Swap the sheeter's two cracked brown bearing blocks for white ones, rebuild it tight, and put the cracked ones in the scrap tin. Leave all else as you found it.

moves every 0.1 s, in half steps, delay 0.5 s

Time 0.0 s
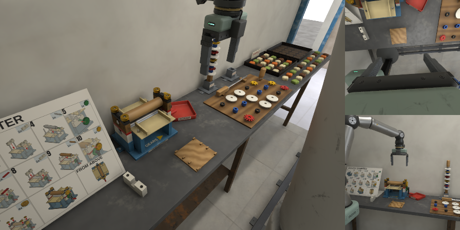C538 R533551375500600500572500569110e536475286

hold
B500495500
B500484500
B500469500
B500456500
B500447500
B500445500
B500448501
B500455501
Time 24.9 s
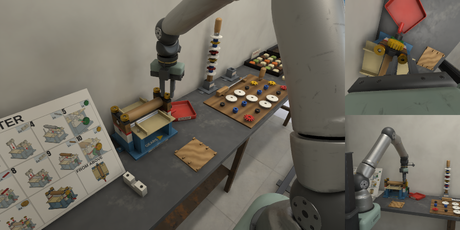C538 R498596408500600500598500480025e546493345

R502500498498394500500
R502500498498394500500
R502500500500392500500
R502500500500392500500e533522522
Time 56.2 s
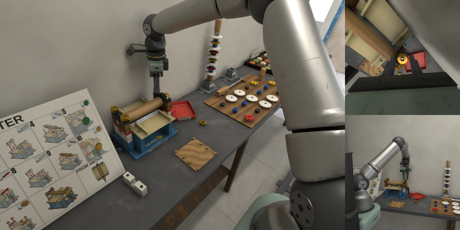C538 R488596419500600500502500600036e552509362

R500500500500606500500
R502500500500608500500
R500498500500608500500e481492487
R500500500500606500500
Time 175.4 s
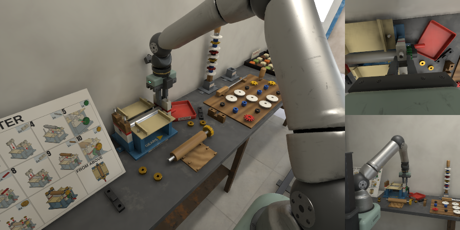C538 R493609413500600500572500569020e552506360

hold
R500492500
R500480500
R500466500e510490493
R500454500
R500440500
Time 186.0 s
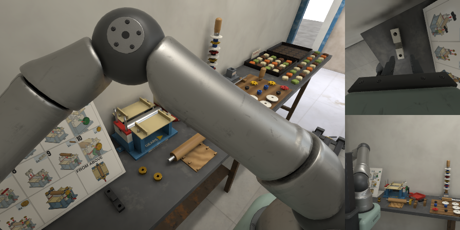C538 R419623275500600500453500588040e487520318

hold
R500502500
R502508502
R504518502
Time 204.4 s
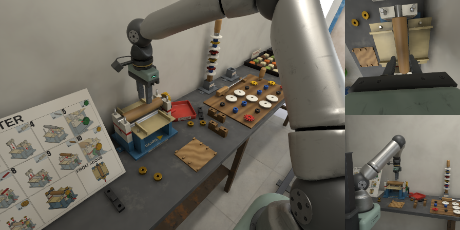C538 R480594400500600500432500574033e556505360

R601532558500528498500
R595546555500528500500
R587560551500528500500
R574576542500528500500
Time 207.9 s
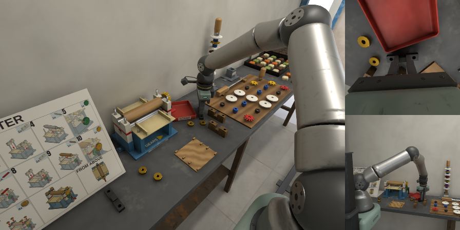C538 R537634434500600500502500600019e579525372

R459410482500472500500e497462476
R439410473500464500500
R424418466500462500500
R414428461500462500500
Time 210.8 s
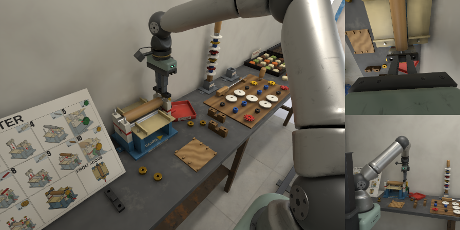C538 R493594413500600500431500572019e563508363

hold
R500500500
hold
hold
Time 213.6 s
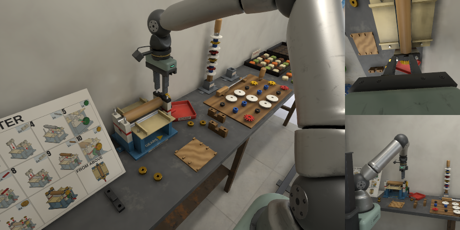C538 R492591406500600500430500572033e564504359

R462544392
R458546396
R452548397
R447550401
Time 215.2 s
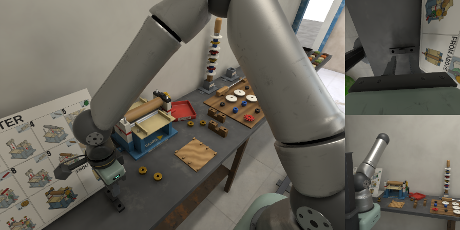C538 R460624326500600500431500572033e523502344

R500518500
R502532500
R502540500
R500534500
R500524500
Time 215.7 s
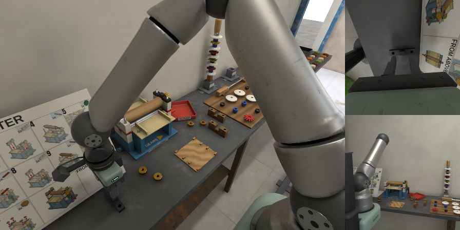C538 R460624326500600500430500572033e523502344

R500516500
R500510500
hold
hold
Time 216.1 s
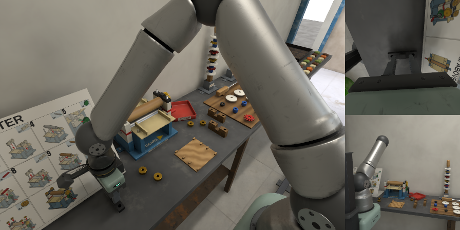C538 R460631326500600500430500572033e519505345

R500500500500500500467
hold
hold
hold
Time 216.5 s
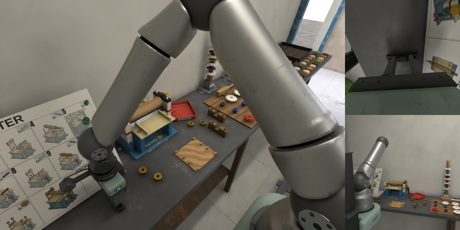C538 R460634326500600500430500572033e517508345

hold
hold
R500490500
R500476500
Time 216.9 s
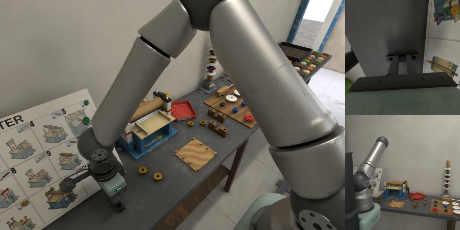C538 R460634326500600500430500572019e517508345

R500460500e524484501
R500448502
R500430500
R500414500
R504400504
R509390511
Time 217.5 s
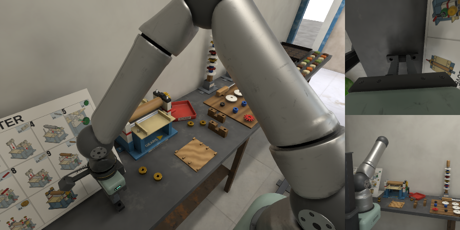C538 R460632326500600500430500572019e518506345

R517388521e569458478
R520394537
R521412563
R517430585
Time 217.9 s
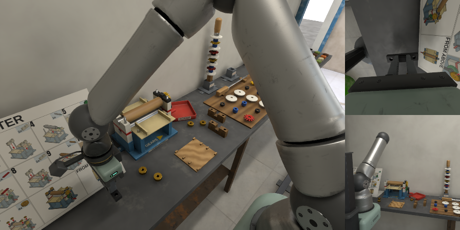C538 R460616326500600500430499572019e527499343

R508454603
R498474612
R488494617
R482508615
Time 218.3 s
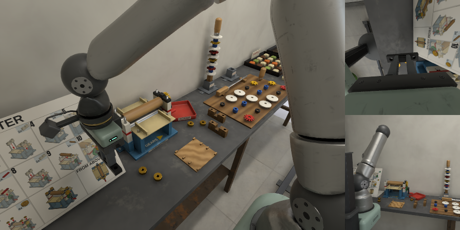C538 R463592331500600500430500572019e542488337

R478522601e477552557
R477530585
R481536561
R486536535
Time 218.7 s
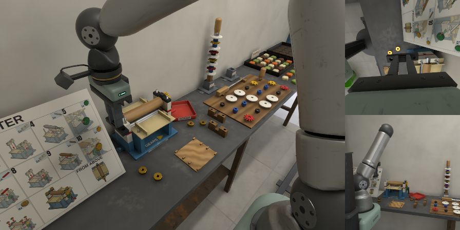C538 R465581352500600500430500572019e549489341

R493528516
R498516506
R500508498
R500502498
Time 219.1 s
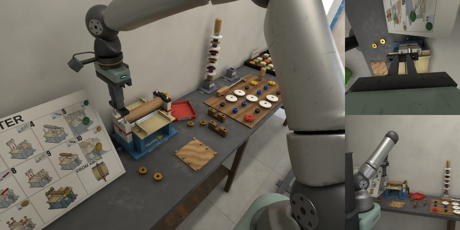C538 R461584375500600499430501572019e544500353

hold
hold
R500504498
R500508498
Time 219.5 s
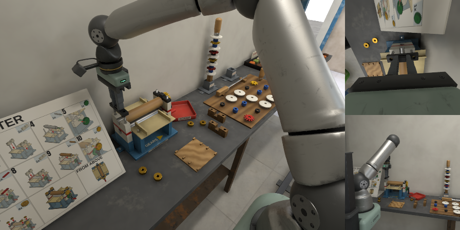C538 R459590380500600500430500572019e542505356

R500512500
R500514500
R500514500
R500514500
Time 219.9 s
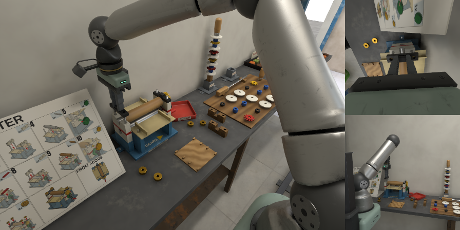C538 R459591380500600500430500572019e542505356

R500514500
R500512500
R500508500
hold
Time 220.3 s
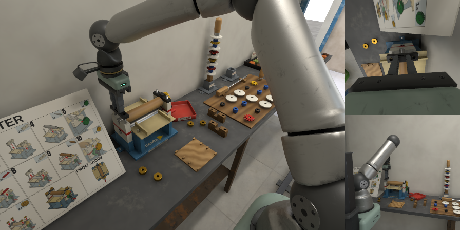C538 R459593380500600500430500572019e541505357

hold
R500500500
hold
hold
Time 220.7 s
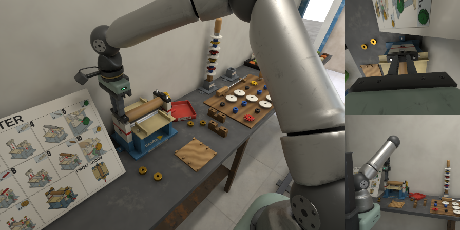C538 R459596380500600500430500572019e540506357

R500508500
R500514500
R500512500
R500506500
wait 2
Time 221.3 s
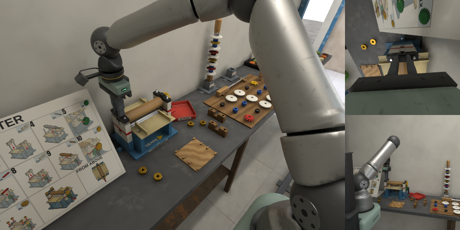C538 R459597380500600500430500572019e540506357

R500502500500500498510
R500502500500500498508
hold
hold
hold
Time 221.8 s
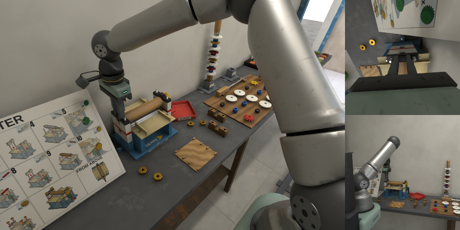C538 R459599380500600500430500572019e540507358

hold
R500494500
R500484500
R500470500
R506464502500502500517e514490495
R529464514500512500500
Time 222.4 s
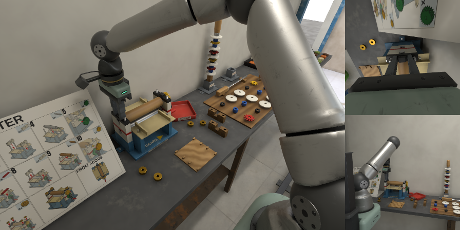C538 R458599380500600500430500572027e540507358

R561470527500526500500
R588480537500538502500
R608490544500546500500
R616498546498548500500
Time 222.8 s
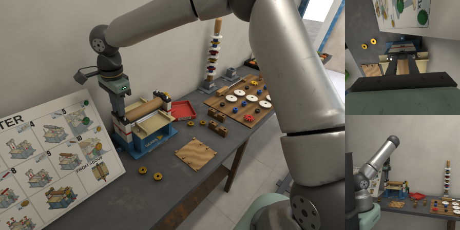C538 R459593380501600500431500572041e541506357

R614504546498550500500e565478482
R614512548500550500500e559484485
R614518548500548500500e551488485
R612526546500548500500e545494490
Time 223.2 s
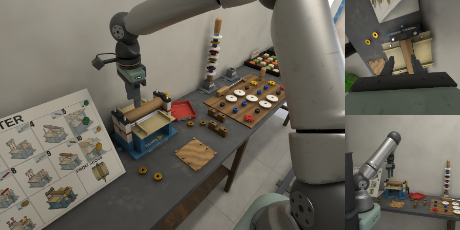C538 R474589387500600500449500586044e550500354

R610536546500548498500e540502496
R606548544500548498500e536510506
R598560539500550500500
R584574535500550500500
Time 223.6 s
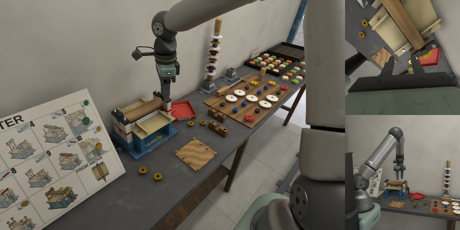C538 R500591398500600500485500599044e564494349

R569584528500548500500
R545580518500548500500
R523570511500548498500
R510552505502540498500
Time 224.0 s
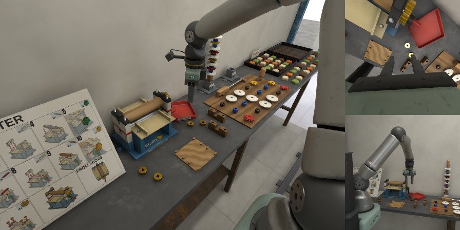C538 R524600408500600500523500597044e574495349

R504534502502530500500
R502516500500516500500
hold
R498500500500500500500
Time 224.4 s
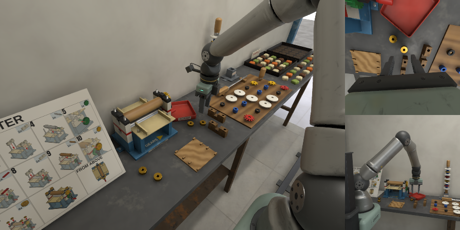C538 R537619414500600499562501579044e576502357

hold
hold
R500510500
R500522500
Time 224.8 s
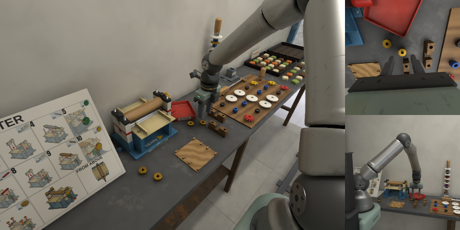C538 R538624414500600500572500569044e574504358

R498538500
R500548500e499528522
R500544500e501526520
R500532500
R500520500
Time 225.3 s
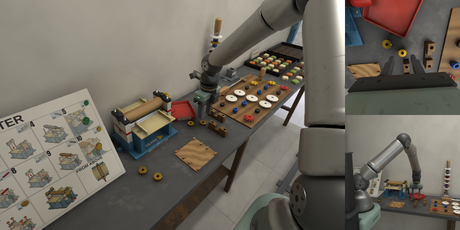C538 R537626414500600500572500569044e573505360

R500512500
hold
hold
R500500500500500500460
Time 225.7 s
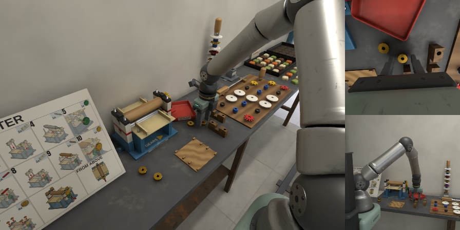C538 R537636414500600500572500569044e573511364

R500500500500500500460
R500500500500500500460
R500500500500500500490
R500500500500500500490
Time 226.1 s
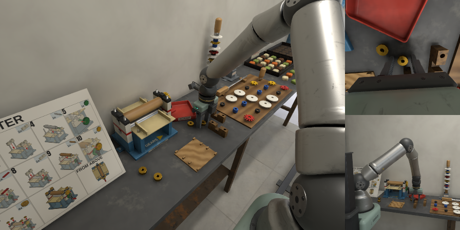C538 R537637414500600500572500569044e573512364

R500500500500500500490
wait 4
R500490500
R500478500
R500462500
R500448500
R500430500
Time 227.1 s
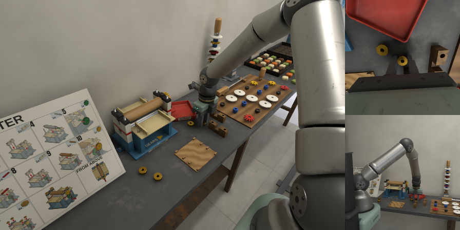C538 R537637414500600500572500569025e573512364

R498416500
R486404499500492500500
R470396496500482500500e502460458
R446402491500472500500e492468468
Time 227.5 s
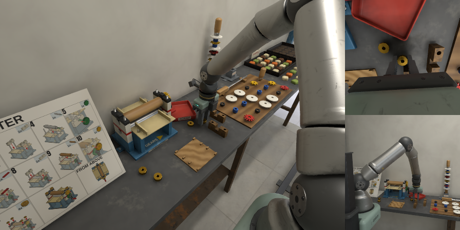C538 R537632414500600500572500569025e573509362

R425418488500468500500e479478481
R407436487500466500500
R399450484500464500500
R403466485500466500500
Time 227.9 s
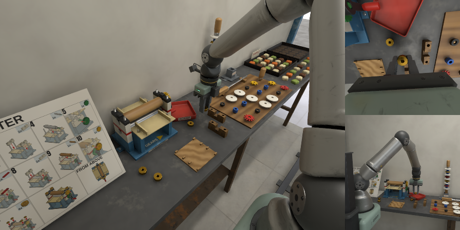C538 R535611414500600500569500572025e574497351

R413482487500468500500
R430500490500472500500
R450512493500478500500
R476514497500488500500
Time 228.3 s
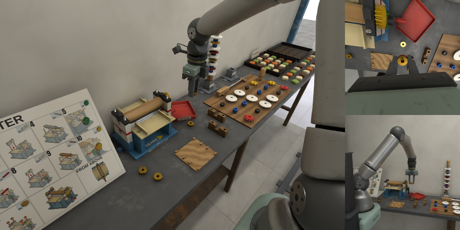C538 R520595411500600500552500586025e570494349

R494514498500496502500
R500508500
hold
hold
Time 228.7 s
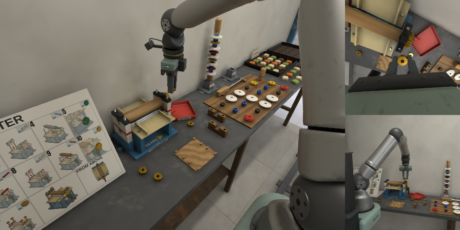C538 R501591408500600500529500596025e562496351

hold
R502504500
R502508500500500498500
R500514500
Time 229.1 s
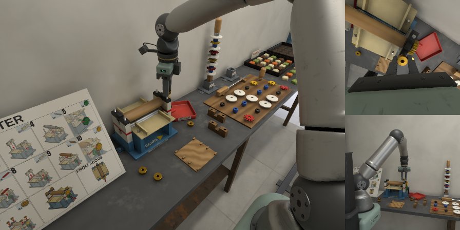C538 R498593407499600500523500597025e560498353

R500516500
R502514500
R500510500
R500506500
R502504500
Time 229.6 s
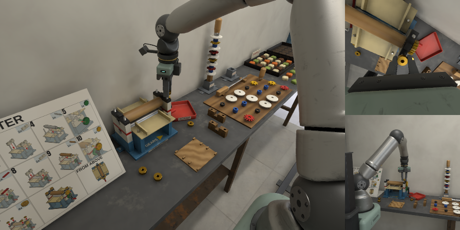C538 R498594408500600500524500597025e560498353

hold
hold
R500502500500500500511
hold
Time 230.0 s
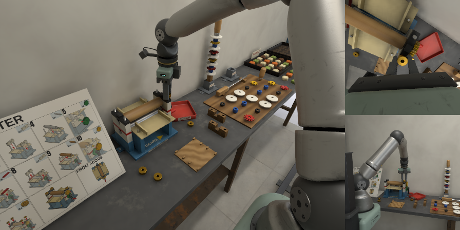C538 R498597407500600500523500597025e560499354

hold
R500500500
R500496500
R500488500
R500486500500478500500e514502501
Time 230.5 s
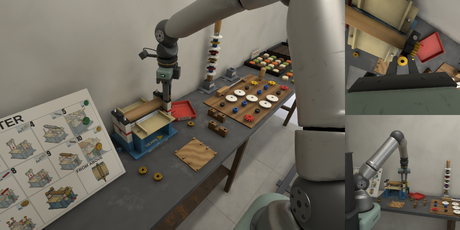C538 R498598407500600500524500597030e560499355

R500494500500436500500e523512511
R500500500500408500500
R500500500500400500500
R500500500500398500500e529524522
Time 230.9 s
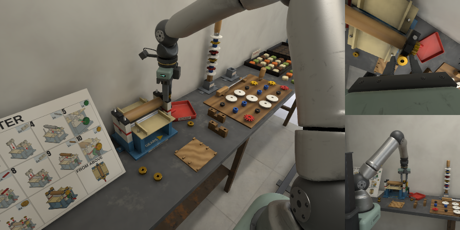C538 R498597407500600500524500597036e560499355

R500500500500396500500
R500500500500402500500
R500500500500414500500
R500500500500438500500
